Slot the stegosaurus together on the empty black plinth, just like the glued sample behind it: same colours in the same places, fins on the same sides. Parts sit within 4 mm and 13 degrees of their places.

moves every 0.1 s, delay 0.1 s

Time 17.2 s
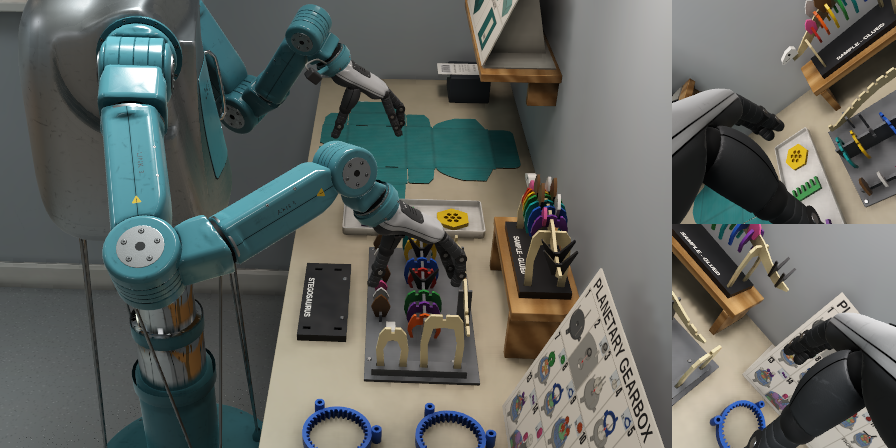C533 R530684502500600500599500512096t515488623i521606624m504606625e444651464 L516680612500600500401500489096t515512623i521394624m504394625e455683647

hold
B496501500
B484503500
B470505500
B457507500
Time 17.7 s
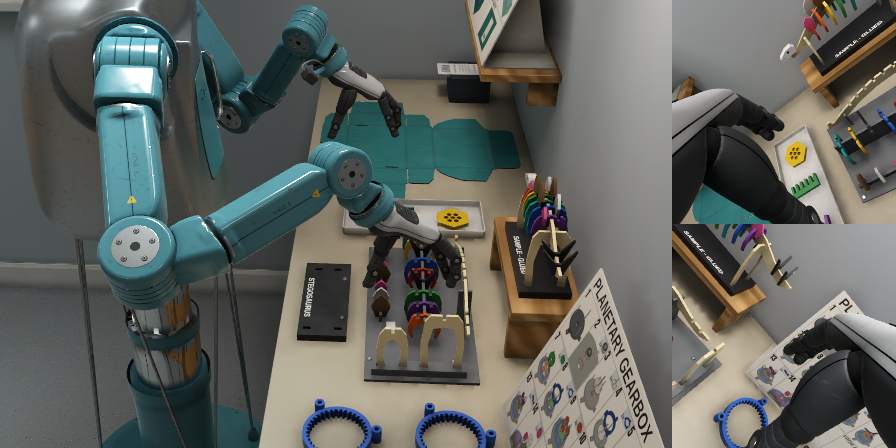C533 R525684503500600500599500512096t515488623i521606624m504606625e438651464 L510681613500600500401500489096t515512623i521394624m504394625e449683647

B448508500
B444509499
B445509499
B451509500
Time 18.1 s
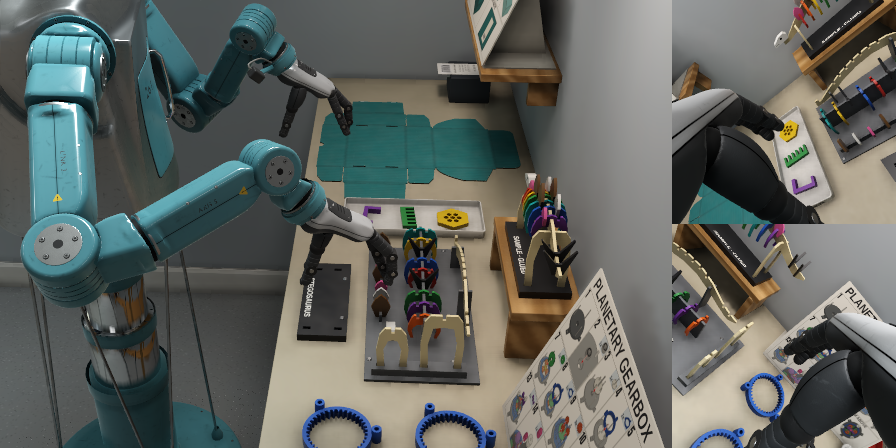C533 R496684504500600500599500511096t515488623i521606624m504606625e414651465 L482680614500600500401500489096t515512623i521394624m504394625e425683648

B461507500
B474504500
B489501500
hold
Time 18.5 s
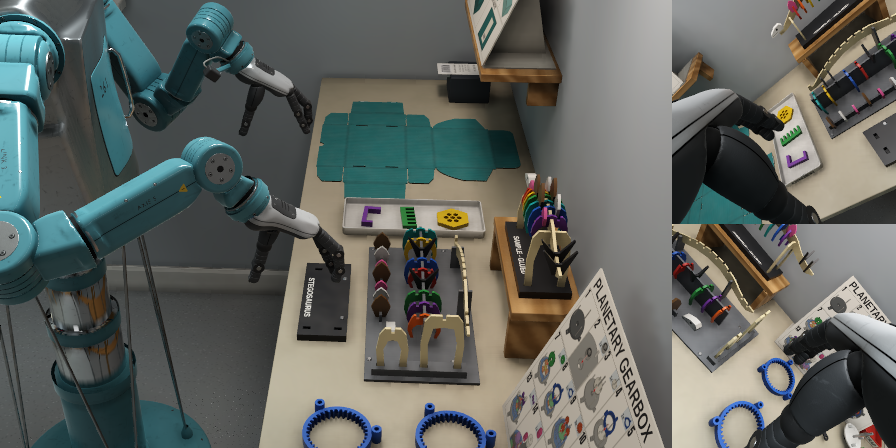C533 R486684504500600500599500511096t515488623i521606624m504606625e401651466 L472680614500600500401500489096t515512623i521394624m504394625e412683649

hold
hold
hold
hold
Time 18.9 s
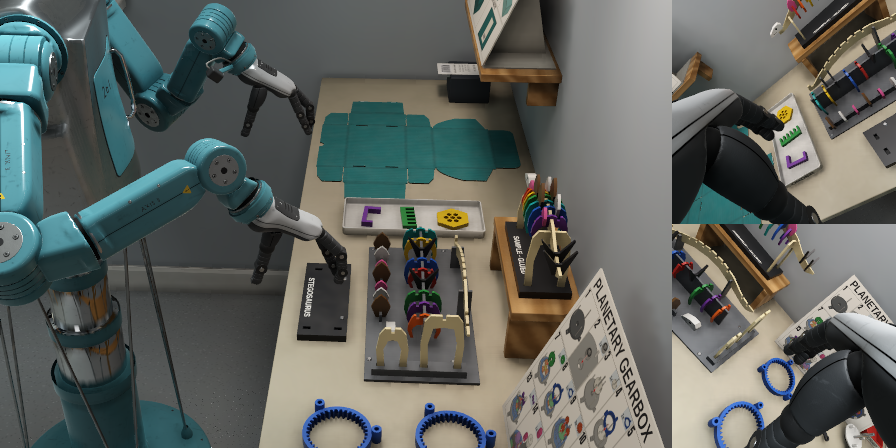C533 R487684504500600500599500511096t515488623i521606624m504606625e402651466 L473680614500600500401500489096t515512623i521394624m504394625e413683649

hold
hold
hold
R503498502500498498500t500502501i500498501m500498500 L500498509500500499500
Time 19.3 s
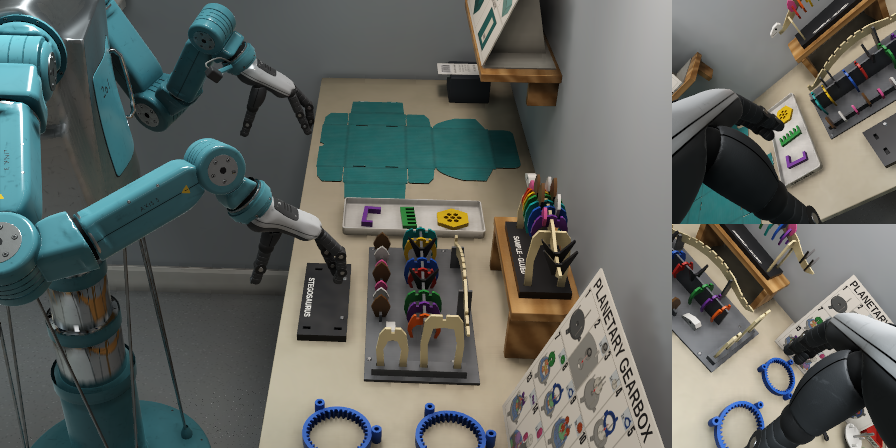C533 R488684504500600500599500512096t515488623i521606624m504606625e401651466 L473680615500600500401500489096t515512623i521394624m504394625e413683649

R507497505499495497500t500507501i500493501m500492500 L502495521500500498500
R512495509499492494500t500511501i500489501m500488500 L504492536500500497500
R516493512498489492500t500512500i500487500m500488500 L505489547501500496500e501496543
R519492513498488491500t500511500i500489500m500489500 L505487553501500495500e501490559
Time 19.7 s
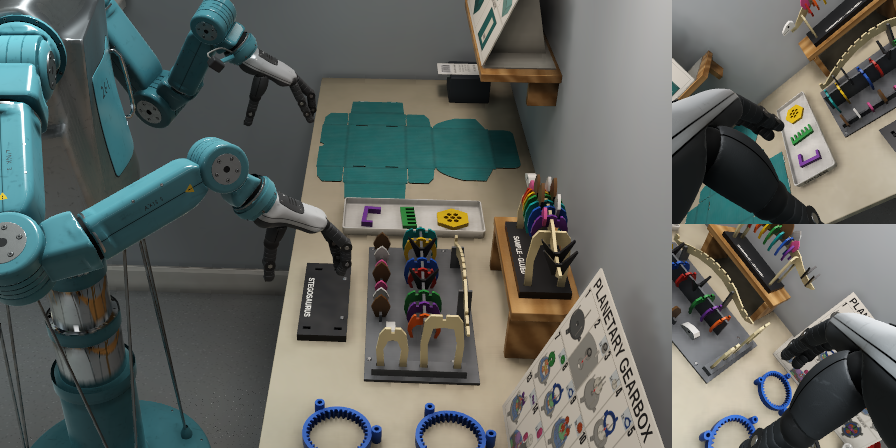C533 R492682507508600499597493522080t515499624i521594626m504595625e404651466 L475677628504600501401504489096t515512623i521394624m504394625e412682659

R520492514498487490500t500509501i500495501m500497500 L505486555501500495500e496489555
R519492514498487490500t500503500i500499500m500499500 L505486555500500495500
R518493513498488491500t500504500i500498500m500499500 L505486554500500495500
R514494510499490493500t501516499i500490499m500494499 L505487554501500495500
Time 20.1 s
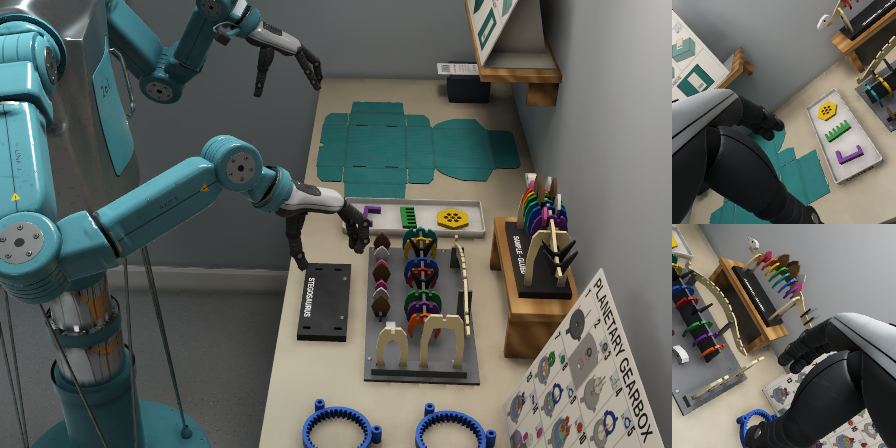C533 R502678513523597498589480542066t515508625i521587626m504590625e409652468 L478671654512599501401512489096t515512623i521394624m504394625e409679679

R510496507499493495500t500499500i500500499m500498500 L505488554501500495500
Rt500496500i500502500m500499500 L505488554501499495500
L504488551501499496500
L503490540501500496500
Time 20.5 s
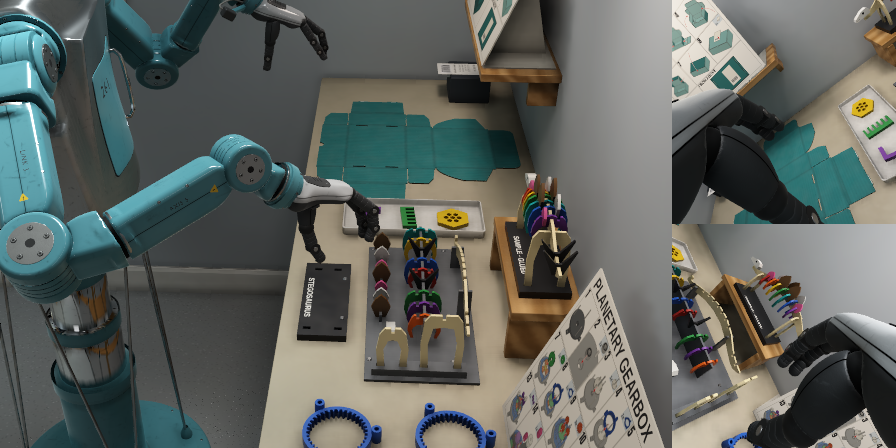C533 R504677515526597498586477546064t515508625i521587625m504588625e410653469 L481666673518598502402518489096t515512623i521394624m504394625e403676690

L503493528
L501497514
hold
L500500500
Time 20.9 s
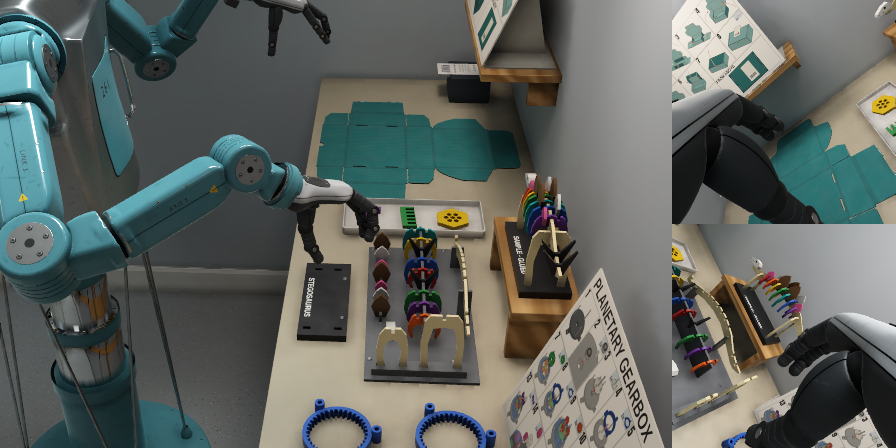C533 R504677515526597498586477546065t515507625i521587626m504588625e410653469 L482664681520598502403520489096t515512623i521394624m504394625e401674693

hold
hold
R500502500 L500502500
R500507500e501504499 L500507499e499505502
R500513500e501509497 L500513499e499512504
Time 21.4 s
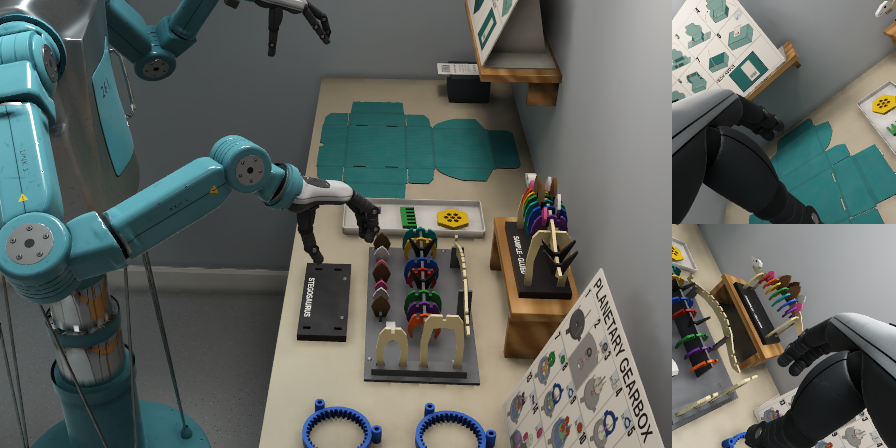C533 R504679515526597498586477546065t515507625i521587626m504588625e410653469 L482665681520598502403521489096t515512623i521394624m504394625e401675694

R501519500e501514497 L501519500e500518505
R501524500e501517497 L501524501e498520505
R500528500e500519497 L500527500e496522504
R500525500e501518497 L500525500e498522503
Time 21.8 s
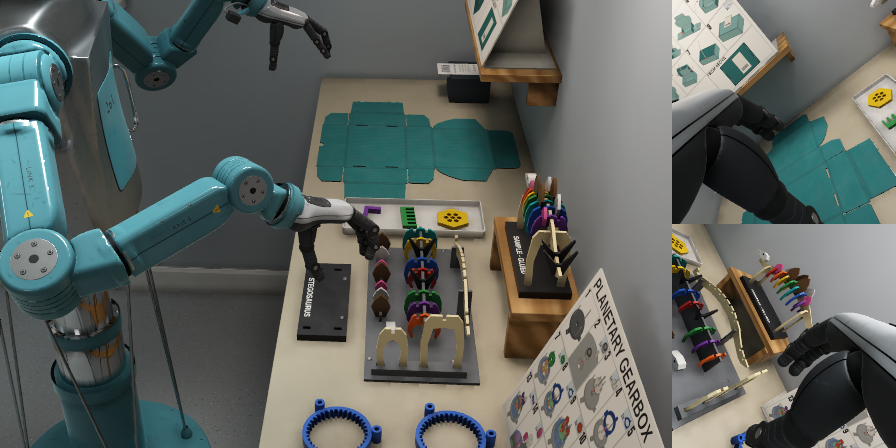C533 R504689515526597498586478546065t515507625i521587626m504588625e410660468 L482675681520598502403520489096t515512623i521394624m504394625e400683696

R500523500e501518498 L500523500e500521503
R500522500e501518498 L501522500e500521504
R500522500500500501500e501518498 L500522500e501521504
R500521500e502517497 L500522500e501521503
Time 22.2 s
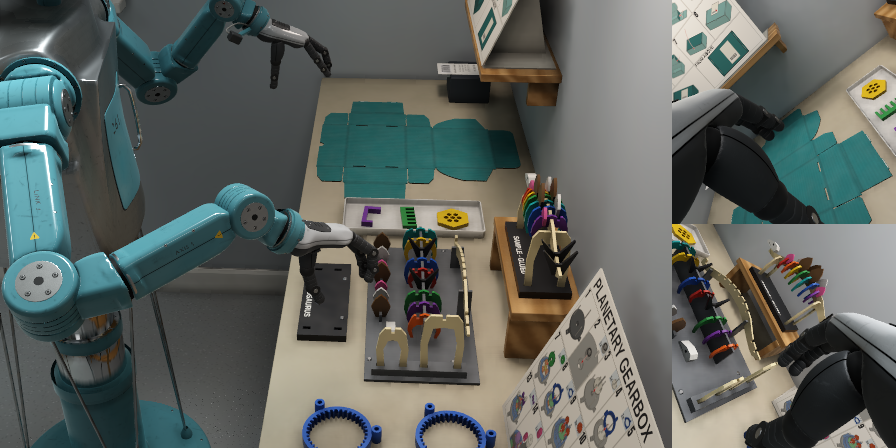C533 R504698515526597498586478546065t515507625i521587626m504588625e410668467 L482685681520598502403520489096t515512623i521394624m504394625e400692697

R500521500e501516497 L500521500e501521503
R500520500e501516497 L500520500e501520504
R500521500e501517497 L500521500e501520504
R500521500e501517497 L500521500e501521504
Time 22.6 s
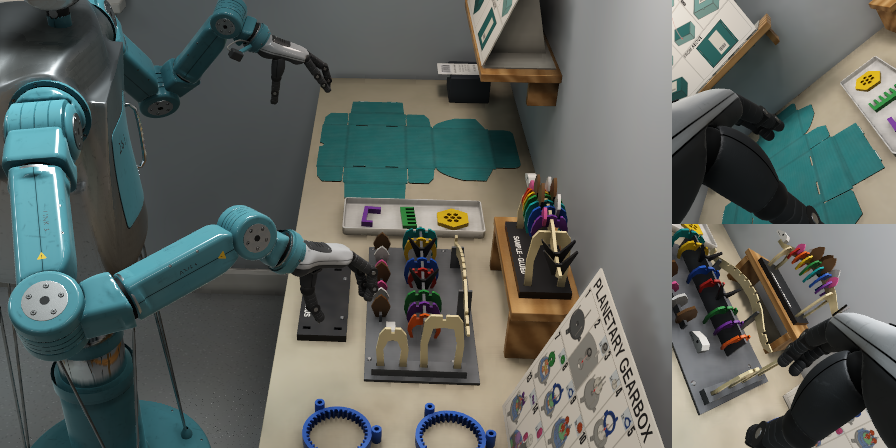C533 R504707515525597498586478546065t515507625i521587626m504588625e411675466 L482694681520598502403521489096t515512623i521394624m504394625e400701699

R500521500e501516497 L500521500e501520504
R500519500e501515497 L500520500e501519505
R500517500e501514496 L500517500e503518506
R500513500e501511496 L499512500e506516507
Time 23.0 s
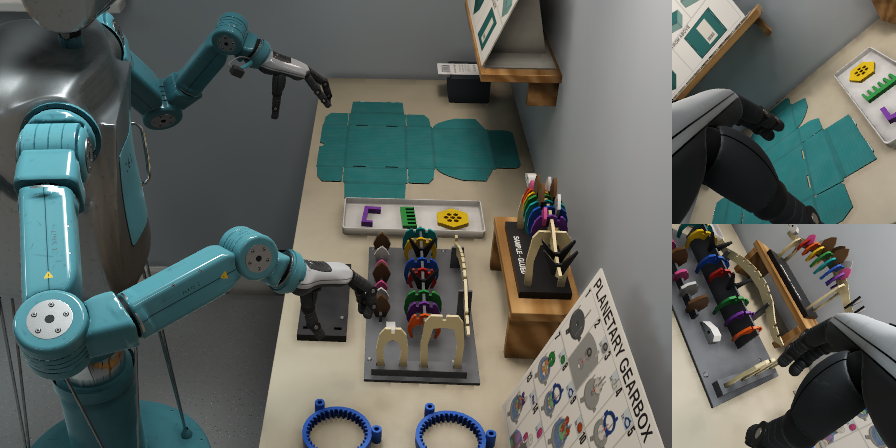C533 R504716515525597498586478546065t515507625i521587626m504588625e411681464 L482703681520598502403520489096t515512623i521394624m504394625e401709701

R500506500500500499500e500505497 L499506500e504508506
Le500501504
hold
L500501500
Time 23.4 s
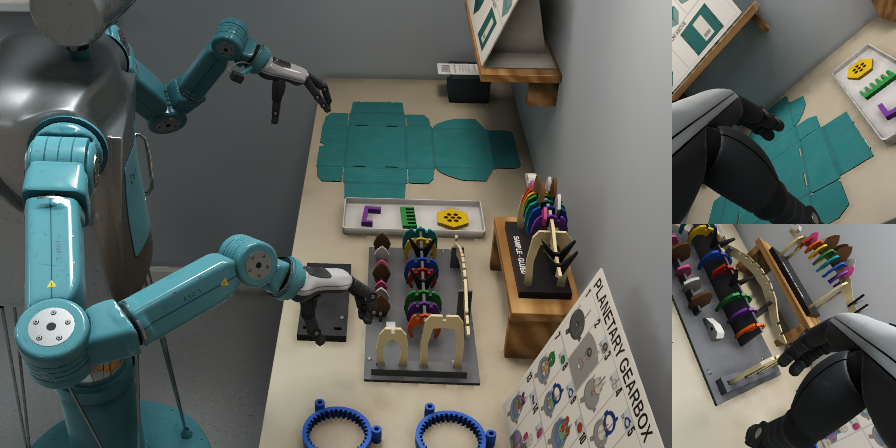C533 R504717515526596498586477546065t515507625i521587626m504588625e411682463 L482704681521598502403521489096t515512623i521394624m504394625e402711702

hold
hold
R501496501500498500500t500503500i500497500m500497500
R504493502499495500500t500509500i500492500m500491500
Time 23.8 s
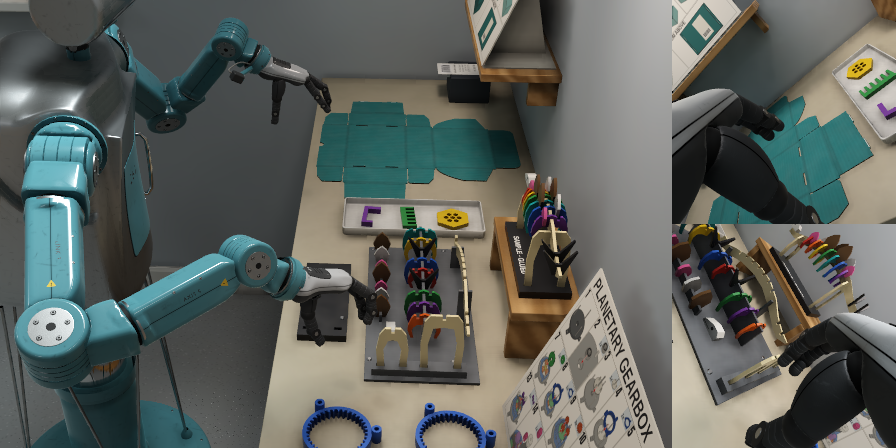C533 R504716515526596499586477546064t515507625i521587626m504587625e412682463 L482704681520598502403520489096t515512623i521394624m504394625e402711702

R510496505496488498500t500511500i500489500m500488500
R515502507493480497500t500511500i500489500m500488500
R519505508491476496500t500510500i500488500m500488500
R520505509491474496500t500510500i500487500m500488500
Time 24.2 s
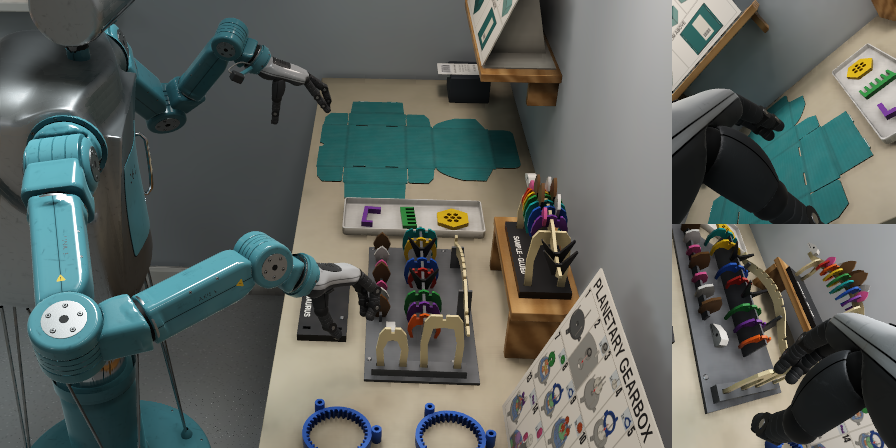C533 R510716517530595497571480568037t515520625i521573626m504572625e418681464 L482704681520598502403520489096t515512623i521394624m504394625e402711702

R520505510490474496500t500510500i500494500m500493500
R520505510490474496500t500504500i500494500m500495500
R520506510490474496500t500504500m500497500
R520506509491473496500t500503499i500495499m500498500
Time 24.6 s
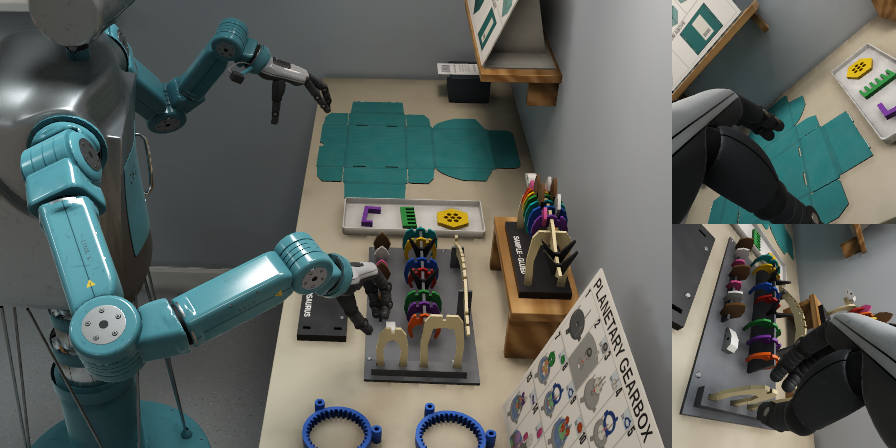C533 R519718521536593496539489591021t516528625i521564626m504564625e430687472 L482704681520598502403520489096t515512623i521394624m504394625e402711702

R519505509491474496500t501512497i500491498m500496499
R518505508491476496500t500502500i500499500m500499500
R512507506493484497500i500503500
R507509504497492498500t499496501m500501500
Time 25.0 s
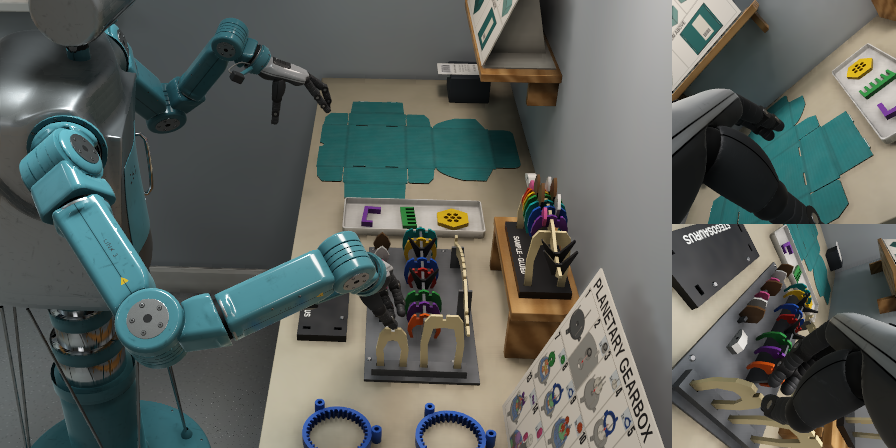C533 R526720524541591498507499600013t516533624i521561625m504562625e442689480 L482704681520598502403520489096t515512623i521394624m504394625e402711702

R503506501499497499500i500502500m500501500
hold
hold
hold
R498508498
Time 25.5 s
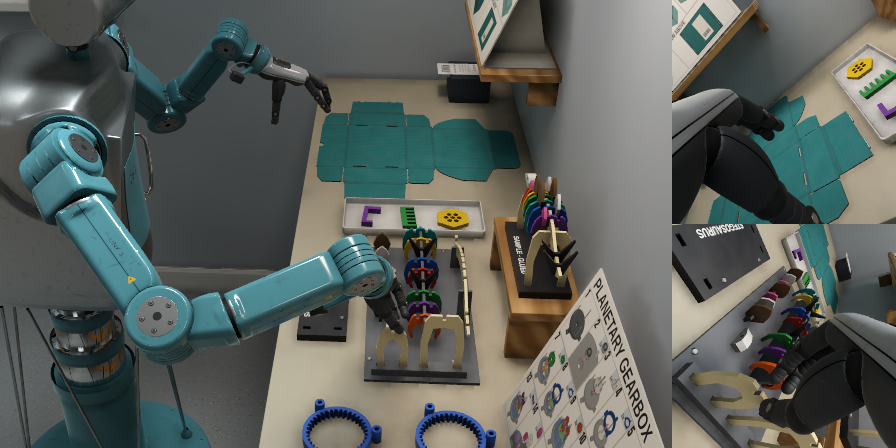C533 R527722525542591499505499600016t515531624i521563625m504563625e442690481 L482704681520598502403520489096t515512623i521394624m504394625e402711702

R496515497
R497519498
R499518499
R500512500499500500500
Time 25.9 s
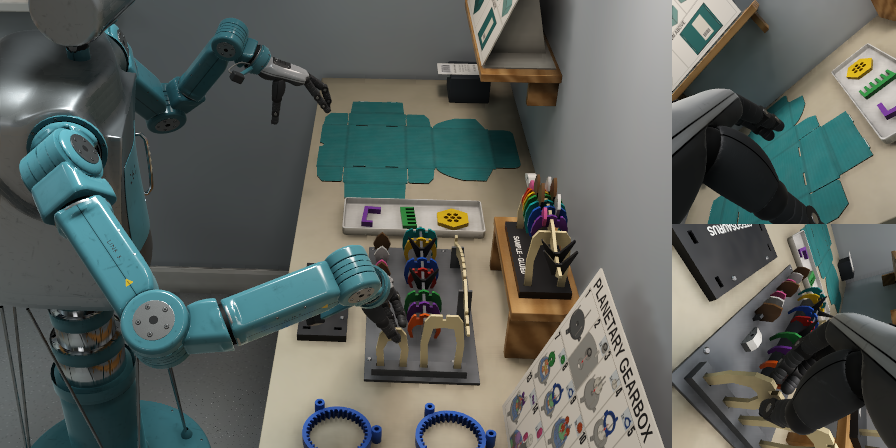C533 R526729524542591499505499600016t515531624i521563625m504563625e440692481 L482704681520598502403520489096t515512623i521394624m504394625e402711702

hold
hold
R500500500t500503500i500498500m500498500
Rt500505500i500496500m500495500
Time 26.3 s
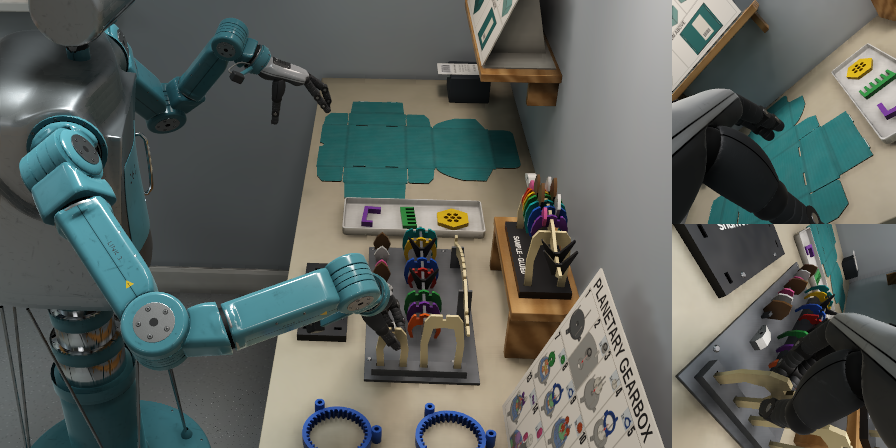C533 R526730524542591498505500600014t515532624i521562625m504562625e440692481 L482704681520598502403520489096t515512623i521394624m504394625e402711702

Ri500496500
Rt500504500i500496500m500495500
Rt500504500i500496500m500495500
Rt500504500i500496500m500495500
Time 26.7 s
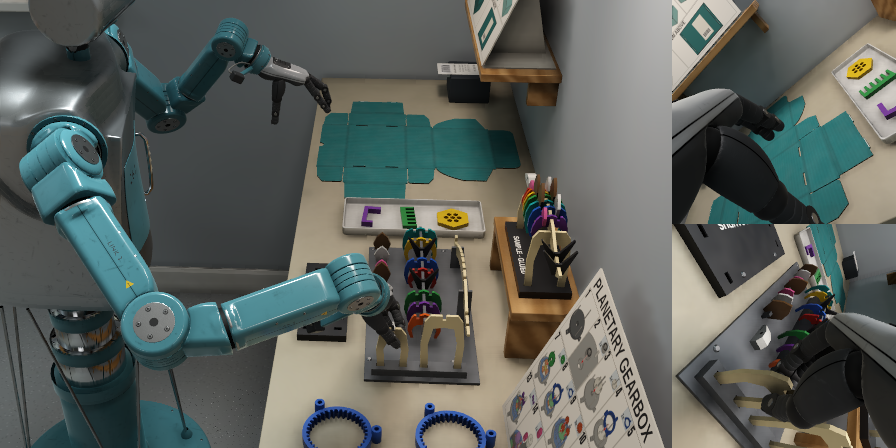C533 R526730524542591498505500600005t515537624i521557625m504556625e440692481 L482704681520598502403520489096t515512623i521394624m504394625e402711702

Rt500504500i500495500m500495500
Rt500499500i500495500m500500499
Rt500502499i500499500m500499499
Rt500507498i500498499m500498499
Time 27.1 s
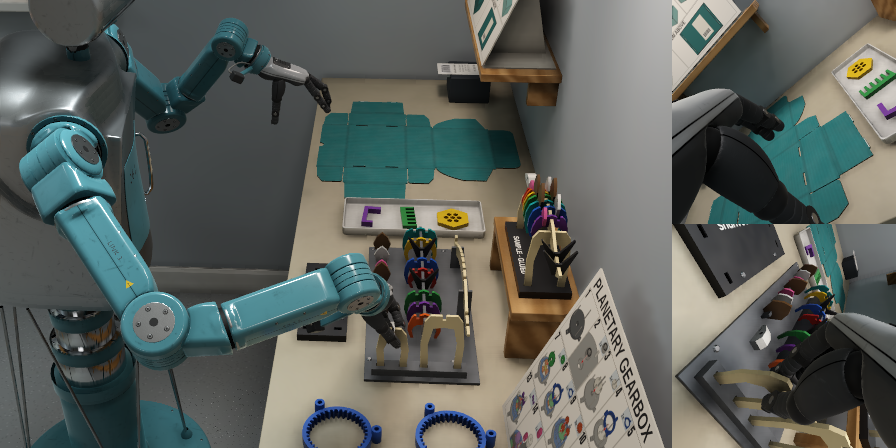C533 R526730524542591498505500600002t515537625i521554626m504555625e440692481 L482704681520598502403520489096t515512623i521394624m504394625e402711702

Rt501512497i499497498m500496499
Rt501512496i499495497
R500499500m500495498
R500494500i500494498
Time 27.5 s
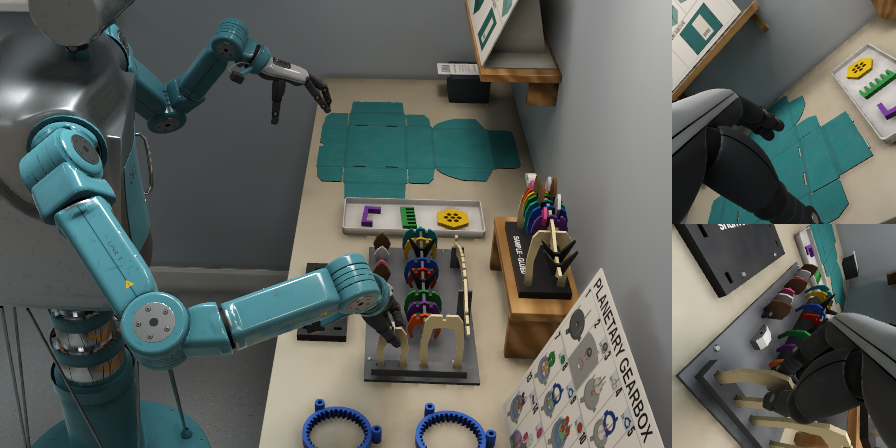C533 R526730524542591498505500600000t515539624i521554625m504555626e440692481 L482704681520598502403520489096t515512623i521394624m504394625e402711702

R500487501m501494498
R498480505
R495477512501500500500
R488484527
